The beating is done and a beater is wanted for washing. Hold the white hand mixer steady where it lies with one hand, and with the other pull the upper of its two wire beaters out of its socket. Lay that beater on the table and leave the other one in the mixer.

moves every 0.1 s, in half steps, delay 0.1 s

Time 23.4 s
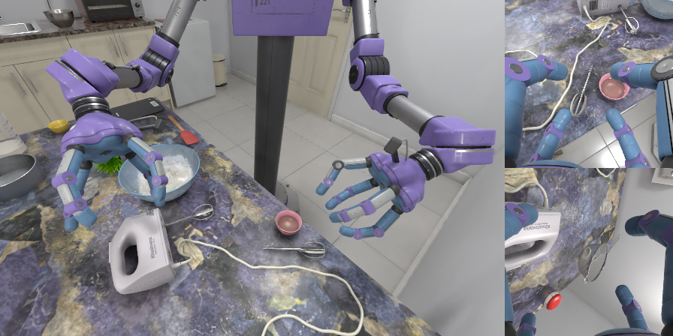C543 R440589312540561432474436428145t500408679i572500679m500572679r363500663 L545606325418554483448441562080t500550678i549500679m500451678r451500679

hold
hold
hold
hold
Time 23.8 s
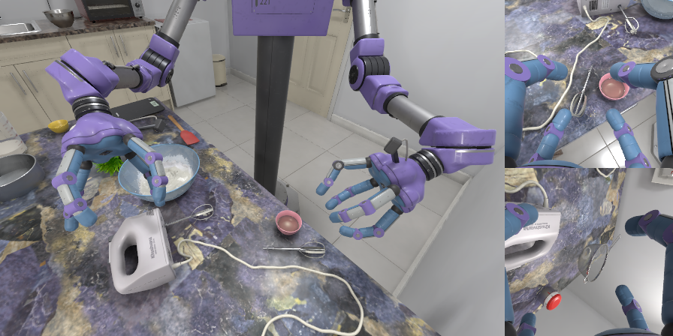C543 R441589312540561432474436428145t500408679i572500679m500572679r363500663 L545606325418554483448441562080t500550678i549500679m500451678r451500679

hold
hold
hold
hold
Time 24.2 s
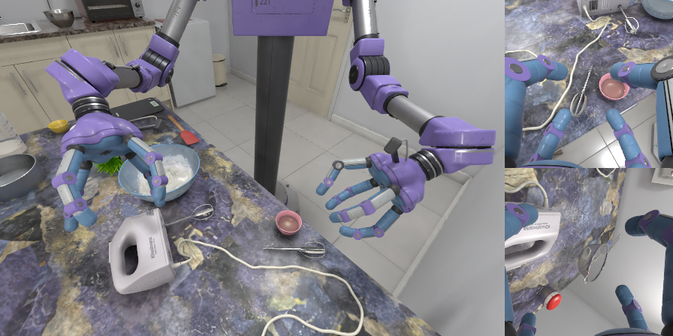C543 R441589312540561432474436428145t500408679i572500679m500572679r363500663 L545606325418554483448441562080t500550678i549500679m500451678r451500679

done
